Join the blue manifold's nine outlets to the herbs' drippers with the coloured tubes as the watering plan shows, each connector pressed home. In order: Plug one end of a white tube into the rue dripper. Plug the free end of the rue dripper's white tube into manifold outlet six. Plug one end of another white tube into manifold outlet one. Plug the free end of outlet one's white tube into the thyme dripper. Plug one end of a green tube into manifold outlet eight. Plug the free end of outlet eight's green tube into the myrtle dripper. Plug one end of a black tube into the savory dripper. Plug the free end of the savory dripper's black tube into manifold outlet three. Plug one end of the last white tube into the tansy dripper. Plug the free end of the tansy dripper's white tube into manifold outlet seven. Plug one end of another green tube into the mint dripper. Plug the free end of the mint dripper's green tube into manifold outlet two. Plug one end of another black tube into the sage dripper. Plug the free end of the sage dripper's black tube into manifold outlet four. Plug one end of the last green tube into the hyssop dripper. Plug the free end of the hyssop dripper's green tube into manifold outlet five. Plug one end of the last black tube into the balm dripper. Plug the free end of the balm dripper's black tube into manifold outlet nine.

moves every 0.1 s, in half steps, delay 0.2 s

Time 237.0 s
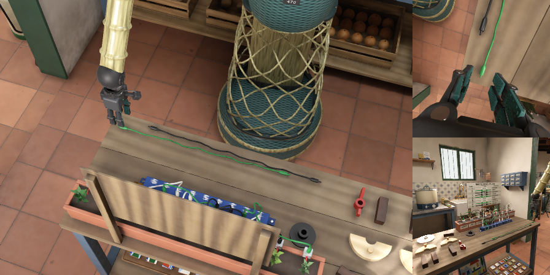C559 R420859490497600501467500406044e455700546

hold
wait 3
R510514495500500500476
R520532492
R522544491
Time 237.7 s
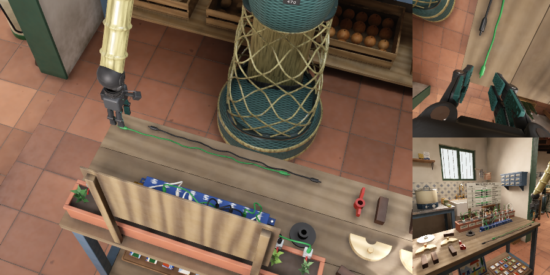C559 R420860490497600501467500406043e455700545

R519546490
R513540494
R508530496499498502500
R504524499
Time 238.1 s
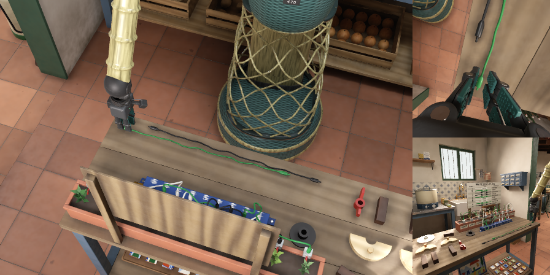C559 R424870488497600502467501406020e456706538

R502518501500500500500
R500510500
hold
hold
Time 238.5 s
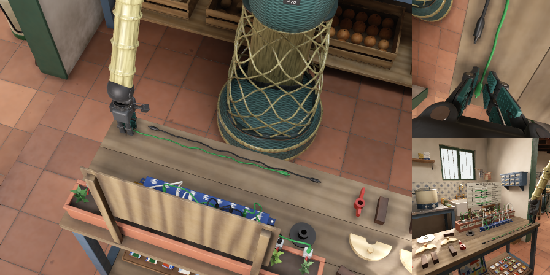C559 R425874488497600502468500405020e456709536

R502502501500500500490
R502502501500500500490
R502502501500500500490
R500500500499500502494
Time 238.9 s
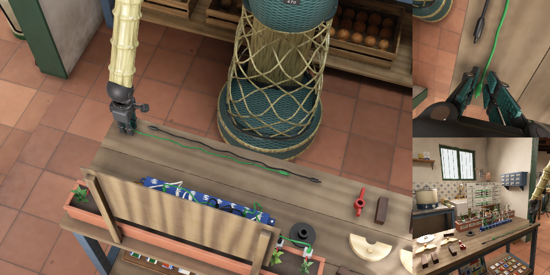C559 R425874488497600501468500405012e455709536

R500500500499500502494
R500500500500500500494
R501488498
R501462498e504474518
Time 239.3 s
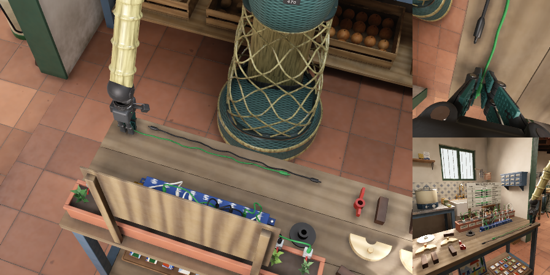C559 R425874488496600501468500405011e456709536

R505436498497506501500e511454534
R511418498492516499500e518440543
R516418497487526500500e525438543
R517428494485530499500e526444539
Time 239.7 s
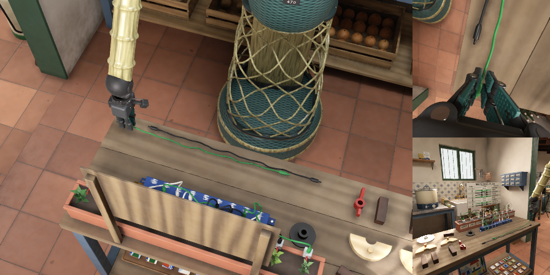C559 R425864487496600499464498407011e457704540

R519442490483532500500e528452534
R521448489480532501500e530456528
R521454489480532501500
R520456486478532501500
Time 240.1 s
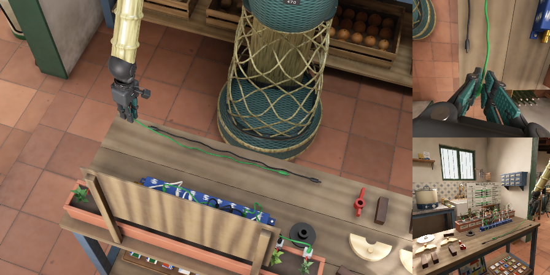C559 R430848485494599486441485420011e465689551

R518462479478530503500
R517468472475528504500
R517474466473526503500
R514480462473526503500
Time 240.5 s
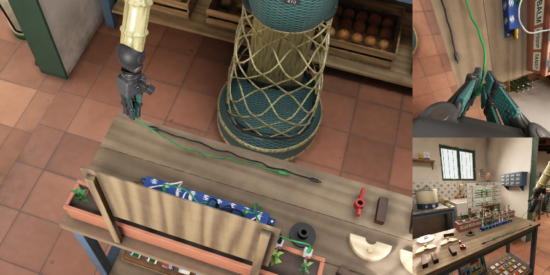C559 R434839481487595471425472440011e472682554

R509486458471526502500
R508490456471524502500
R505492457469522504500
R502494458467520503500
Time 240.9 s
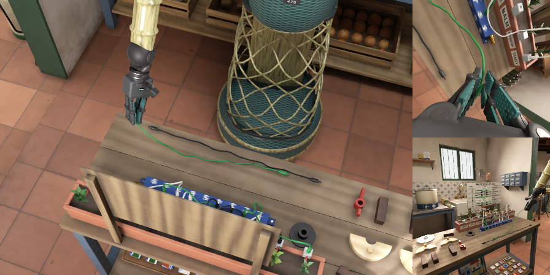C559 R436836472478587455416460463011e474681553

R501496458466518500500e450524507
R496498458465516498500e436534511
R496500458463514497500
R495500462463512497500
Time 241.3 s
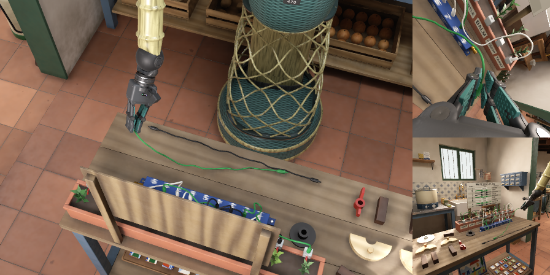C559 R436835462470573439413453487011e466686553

R492500463463510495500
R492500463462508494500
R492500463462506493500e404576523
R493500466461506490500e411580523
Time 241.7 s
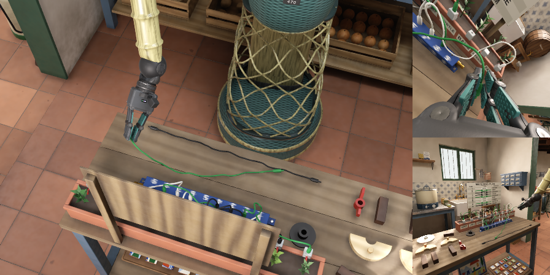C559 R434835453466555424411456507011e447698557

R493500466462506488500
R493500468462504488500
R492500469462502486500
R492500469463502484500
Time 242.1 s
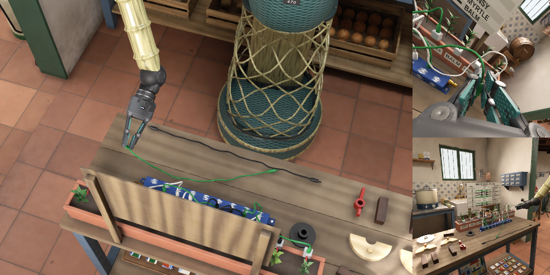C559 R433835446466536413408468523011e429715561

R494500470463502484500e453582506
R494498470465502485500
R493500461468502484500
R488502446470502483500
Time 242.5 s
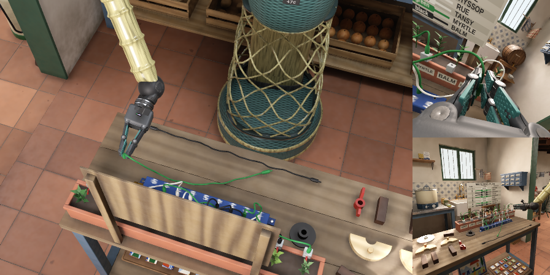C559 R431835440466518408406484531011e421729563

R484506432479502488500
R483506424489500494500e519530449
R488504434
R493502455
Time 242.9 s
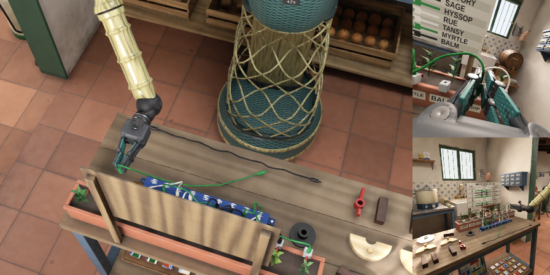C559 R427836425466504406406501534011e419744555

R494502475
R497502484
hold
R501498498
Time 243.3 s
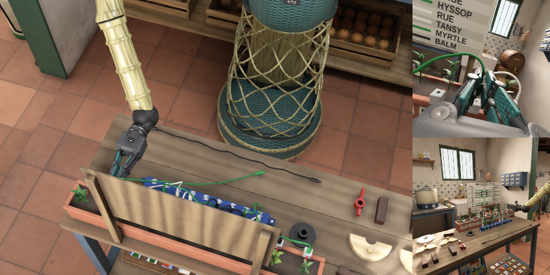C559 R426837418466504406406501534011e422746550

hold
hold
hold
hold
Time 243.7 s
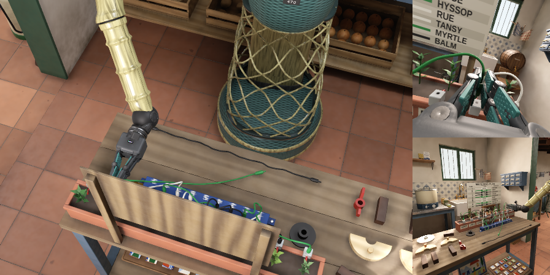C559 R426837417466504406406501534011e422746550

hold
hold
hold
hold
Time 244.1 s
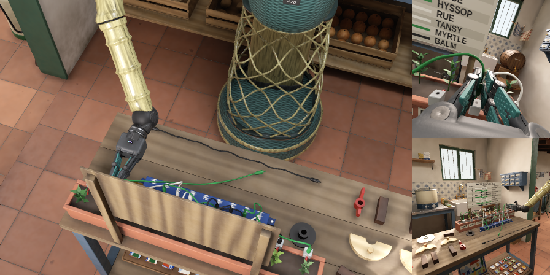C559 R426837417466504406406501534011e422746550

hold
hold
hold
hold
